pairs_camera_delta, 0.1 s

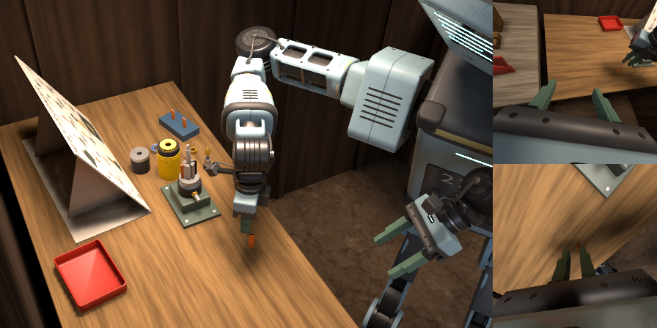R 0 134 1316, -5 74 67, 17 -65 74, 18. L 264 169 1085, -73 58 37, -16 -67 72, 68. Base. Camera 1078, 4 -73 -68

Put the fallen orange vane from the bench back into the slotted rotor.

R: position x=+0 y=+7 z=+6 rotation rx=+1.4 ry=-5.0 rz=-4.8 | L: position x=+0 y=+0 z=+0 | base forward=+0 left=+0 turn_left=+0.0
